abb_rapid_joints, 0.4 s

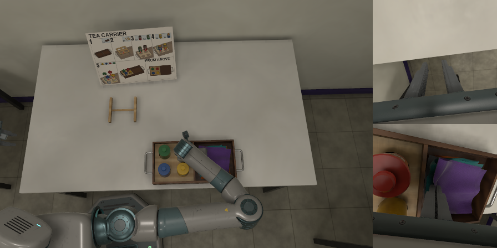R joints 95 96 -113 135 65 -91 47, 319 -560 47, -3 -31 -95, -9 -95 31, 2. L joints 92 61 -88 128 85 -88 -30, 506 299 149, 14 -1 -99, -98 12 -14, 33. Torso joints 690. Base. Camera 60 -456 1417, 32 -4 -95, -12 -99 0
T_ROB_R: MoveAbsJ [95.4,96.3,-112.9,135.2,64.5,-91.1,47.2], vmax, fine, tool0;
T_ROB_R: g_MoveTo 2.5;
T_ROB_L: MoveAbsJ [91.7,61.3,-88.4,127.9,85.4,-87.9,-30.2], vmax, fine, tool0;
T_ROB_L: g_MoveTo 33.5;
Set_torso [690.0];
Set_base [0.0,0.0,0.0];

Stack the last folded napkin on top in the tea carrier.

T_ROB_R: MoveAbsJ [95.3,96.4,-112.8,135.1,64.4,-91.5,47.0], vmax, fine, tool0;
T_ROB_R: g_MoveTo 22.5;
Set_base [0.0,-0.2,0.0];
